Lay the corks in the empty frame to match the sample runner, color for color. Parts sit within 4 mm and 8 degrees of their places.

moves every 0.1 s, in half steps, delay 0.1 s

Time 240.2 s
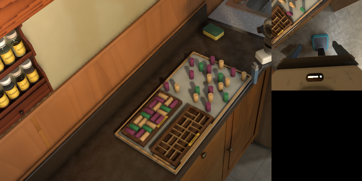C548 R585754470500600499593500537110e627665392

hold
B503500503
B509500509
B518500520
B527501532
R497502501 B536501544
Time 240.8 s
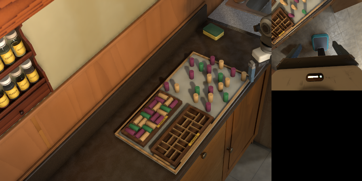C548 R581753473500600499592500538110e626665395

B542502553
R497500501 B547503561
R497500501 B550504568
B551505569
B549505566
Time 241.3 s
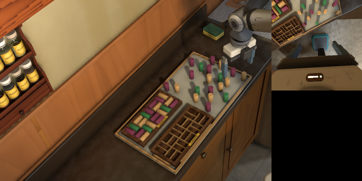C548 R556753483500600499586500551110e613665412

B545506562
B540508552
B533509539
B524509522
B513510505
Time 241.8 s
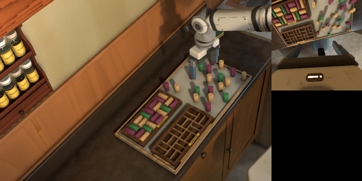C548 R527754486501600499574500567110e596665428

R504498500
hold
hold
hold
R500500500
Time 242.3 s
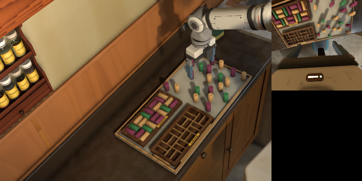C548 R526753487501600499574500567110e593665430

hold
hold
hold
R500502500 B500500500
R500512500e500512500
R500528500e500528500
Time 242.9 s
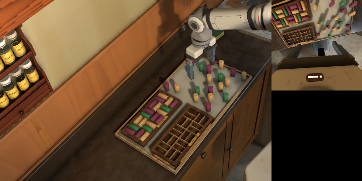C548 R526754488500600499574500567110e593665430

R500544500e500542500
R501552498e499546502
R500554500e497546501
R500546500e500544500
R500540500e500544500
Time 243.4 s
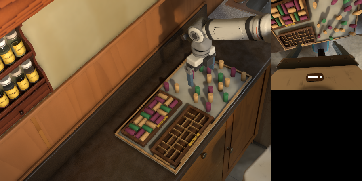C548 R526766487501600499574500567110e593675431

R500538500e500544500
R500534500e503544499
R500518500e504530497
hold
hold
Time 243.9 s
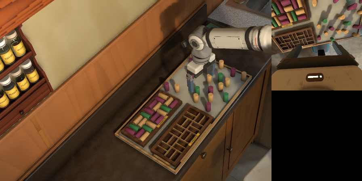C548 R526773487500600499574500567110e593685430

hold
hold
R502502501504506502460
R505502504510514503460
R514502516518522504460
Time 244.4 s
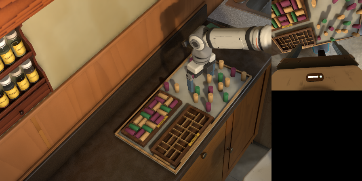C548 R526774488500600501576499565106e594685430

R528504529522526506460
R544510546523530507460
R556516559523530507460
R560526565523530507460
R561532566523530507463
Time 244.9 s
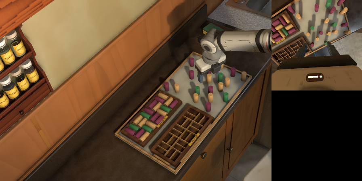C548 R536776498497598520590493544070e599684426

R561536566523530507500
R561536566523530507500
R560538568524530505500
R560538568524530505500
R560538568523530507500
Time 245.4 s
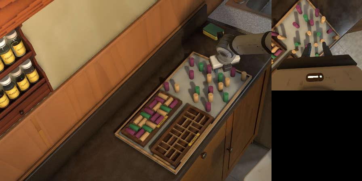C548 R552786515500591540598493517034e601684427

R560538568523530507500
R557538561524530505500
R547536554524530505500
R532528538520526505500
R519520525515518505500
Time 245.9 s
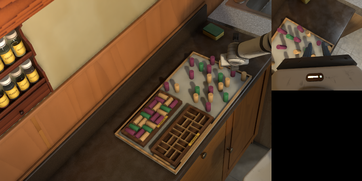C548 R565795530507582557599498490033e597685435

R510510512508510502500
hold
hold
hold
R500506496
R501516494502500501500
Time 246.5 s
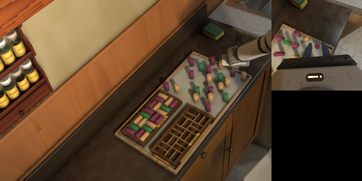C548 R567797532510579560599500484033e596686438

R500540496
R499560497
R498554499
R500532500
R501512498
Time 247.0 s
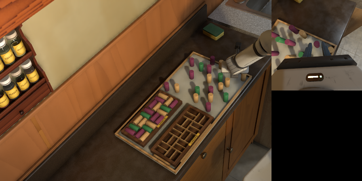C548 R567807532510579561599500484033e592688445

hold
hold
hold
R500498500500500500483
hold
hold
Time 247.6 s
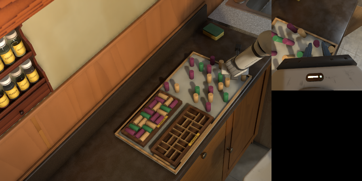C548 R567809531510579561599500484033e591689446

hold
hold
hold
R500496500498500499494
R501476498493504501500
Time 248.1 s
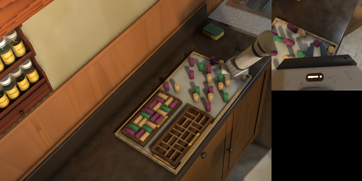C548 R567808531510579561599500484021e591689446

R500454496486506506500
R494442486480508510500
R485444477475508510500
R474456463471510513500
R467474450469510514500
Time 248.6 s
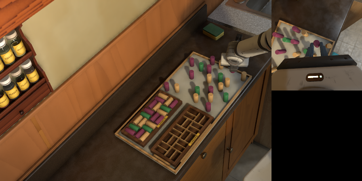C548 R565797528508588548597503477021e596686438

R463488439466512515500
R457496437463512515500
R458498435463512515500
R458498435466510515500
R460498436466512515500
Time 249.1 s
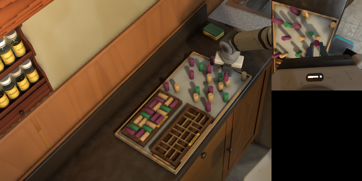C548 R555794513500598519594507466021e597685435

R460498436466512515500
R461498439463512515500
R459500438464512514500
R461502439466512515500
R462504437466512515500
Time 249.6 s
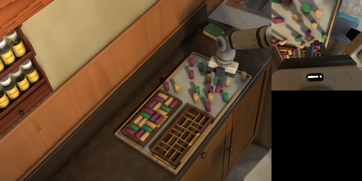C548 R545793497488599490589506454021e596686436

R462506437465512516500
R461514439464512514500
R461522439466512515500
R461526439466512515500
R464526442466512515500
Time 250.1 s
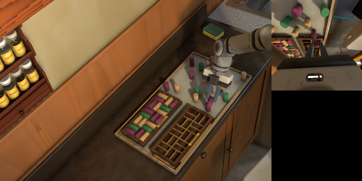C548 R535796481473589464582502443021e593687440

R467526448466512515500
R475524461469510514500
R484518474474508512500
R491510487483506507500
hold
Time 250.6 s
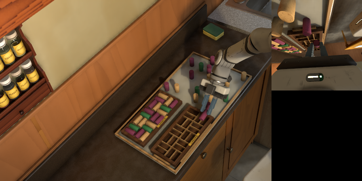C548 R528802470460573445577495436021e587690448

hold
hold
hold
R501522498
R503540495503500499500
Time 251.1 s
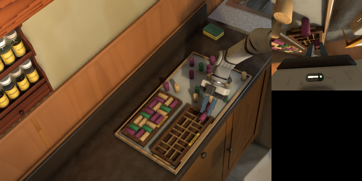C548 R528803470459572445577495436021e587691450

R502540496
R500522500
R502510501
hold
hold
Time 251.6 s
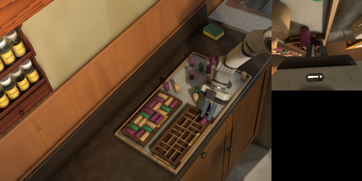C548 R528810469459573445577495436021e584693453

R500500500500500500512
hold
hold
hold
R500496500501500498500
R502476501505502494500
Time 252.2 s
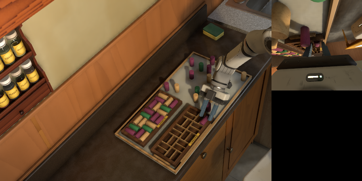C548 R528810469459573445577495436033e584693454

R502454505512502488500
R508442520522502482500
R512446539527502477500
R519464561528504474500
R526484575528504471500
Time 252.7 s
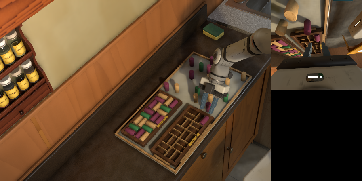C548 R530799473468584456575494434033e590688442

R530498584529502472500
R529502586528502474500
R531502587528504474500
R531504587529504472500
R531504587529502472500
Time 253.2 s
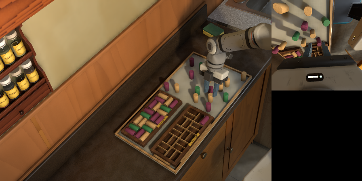C548 R537798494489597480571494430033e589688443

R529504586529502472500
R531504587529502472500
R531504587529502472500
R531506587529504472500
R533506587529504472500
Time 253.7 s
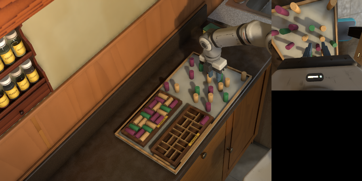C548 R545798516513599505569495427033e585691449

R533506587529502472500
R532506585529502472500
R529508577529502472500
R526508566528502474500
R519508547525502477500
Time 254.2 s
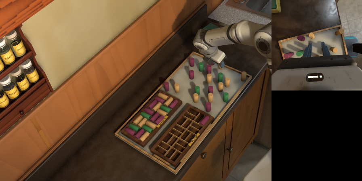C548 R553800538536589529566498425033e578697458

R512506530520502483500
R506504514512500490500
hold
hold
hold
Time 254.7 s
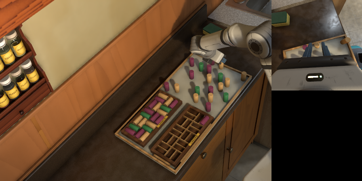C548 R555801545547579540565500424033e574700462

R500522500
R499542502498500499500
R499544502
R500528500
hold
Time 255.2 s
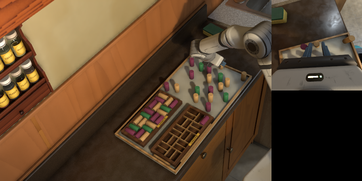C548 R555807546547579540565499424033e572702464

R500502500
hold
hold
R500500500500500500483
hold
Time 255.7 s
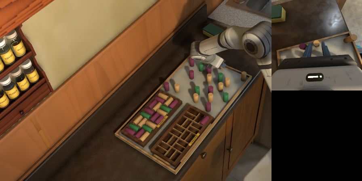C548 R555809546547579540565499424033e572703465

hold
hold
R501494498499500502500
R500474496495500506500
R497452492488500512494
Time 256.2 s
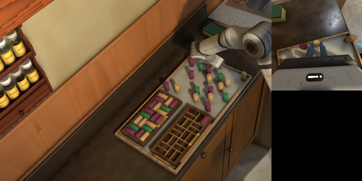C548 R555808545547579539565499424021e572703465

R491436478479500516500
R482438460472500522500
R472456439469502523500
R467476426468502524500
R464492420468500524500
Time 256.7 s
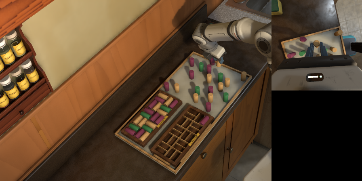C548 R551795536532592521565494424021e579696458

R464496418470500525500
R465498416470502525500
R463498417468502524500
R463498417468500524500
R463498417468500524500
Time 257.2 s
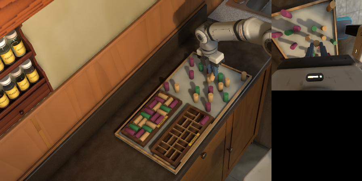C548 R541793515511599495566489426021e583692451

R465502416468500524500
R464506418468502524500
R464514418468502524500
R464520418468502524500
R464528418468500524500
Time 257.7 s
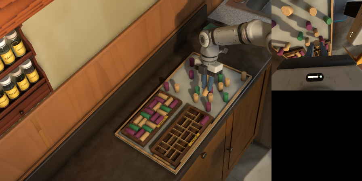C548 R532795494490594468569484429021e585691448

R466532419469500523500
R469534427469500523500
R474530436471502523500
R482524455474502521500
R489516472480500514500
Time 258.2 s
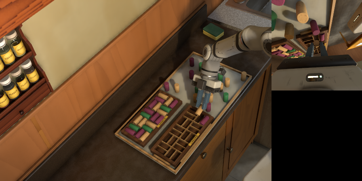C548 R524802476471579445572480433021e583693452

R495508487489500508500
hold
hold
R502500501500500500500
hold
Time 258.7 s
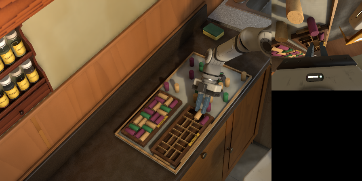C548 R523804473467573440573480435021e581694455

R500502500
R500512500496500503500
R500524500494500504500
R500526500494500504500
R501518498
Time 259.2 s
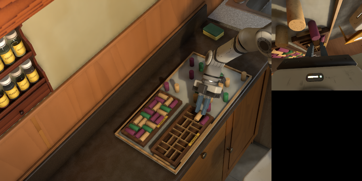C548 R523807473466571438573479435021e580696457

R501508498
hold
hold
hold
R500500500500500500512
hold
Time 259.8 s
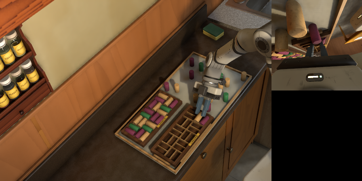C548 R523808473465570438573479435021e579697459

hold
hold
R500496500503500499500
R500476500508496497500
R498456499515492496500
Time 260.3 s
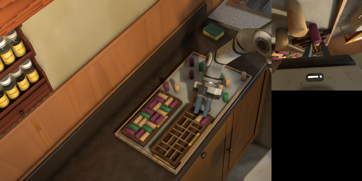C548 R523808473466571439573480435033e579697459

R495446506522488495500
R490450515530486493500
R485466526533484492500
R482486531533482492500
R480498537533482492500
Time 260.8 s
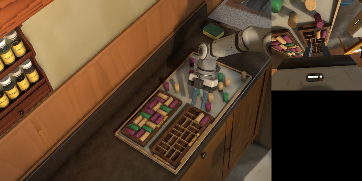C548 R521797477477586454580490441033e583691448

R480502537533482492500
R481502535533484492500
R480502537533484492500
R479502539533484492500
R480502537533482492500
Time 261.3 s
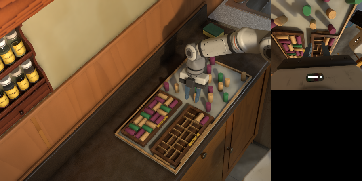C548 R515798487489597478588499453033e580691445

R482502538535482493500
R482502538535482493500
R482502538533484492500
R481502540533484492500
R479502539532484493500
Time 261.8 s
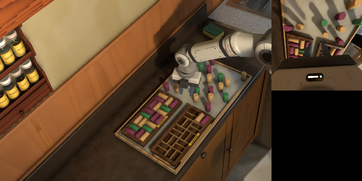C548 R511798496498600506594504468033e576692443

R481502540535482493500
R482502538535482493500
R482502538533484492500
R481504540533484492500
R481504540533482492500
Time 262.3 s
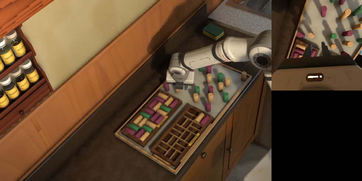C548 R506799507502594535599504484033e571694443

R482506536535482493500
R487504531532484493500
R489506522528486494500
R493504514522488495500
hold
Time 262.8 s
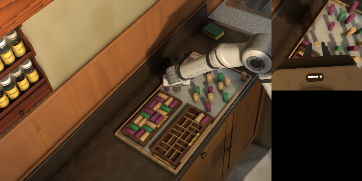C548 R502801514500581559600500499033e566696443

hold
hold
hold
R501522498
R503542499
R501542498
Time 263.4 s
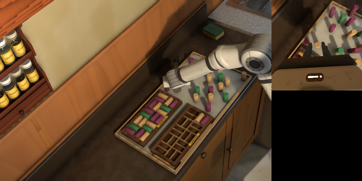C548 R502802515499579562600500501033e565697443

R500526500
hold
hold
R500500500
hold
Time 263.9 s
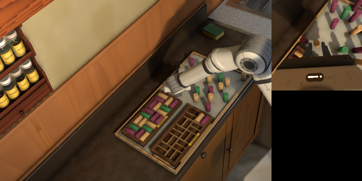C548 R502808515499579561600500501033e562699444

R500500500500500500483
hold
hold
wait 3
R500496500500500500494
R501476498494496495500
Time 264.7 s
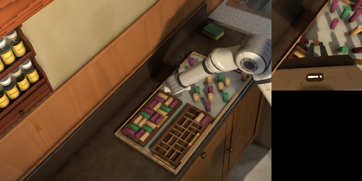C548 R502809515500579561600500501021e562699444

R504452497487492491500
R507436490477488489500
R509436482469486485500
R511456474466484483500
R511478468466482483500
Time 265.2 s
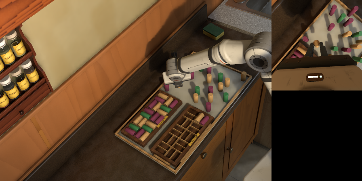C548 R503796512503588547599492510021e568695443

R514492467466482483500
R514494467469482482500
R514498467467482481500
R514498467467484481500
R514498467466484483500
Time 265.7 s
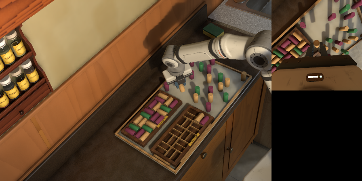C548 R506794503512597520594483530021e569695444

R514498467466484483500
R514498467466484483500
R514498467469482482500
R514500467469482482500
R514504467467484481500
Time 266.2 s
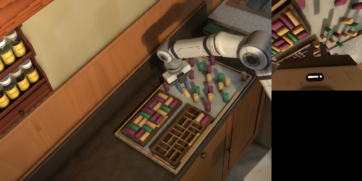C548 R510793495525597494585481549021e565698448

R513512469466484483500
R513520469466484483500
R514524467468484484500
R513528469469484482500
R511530472467482481500
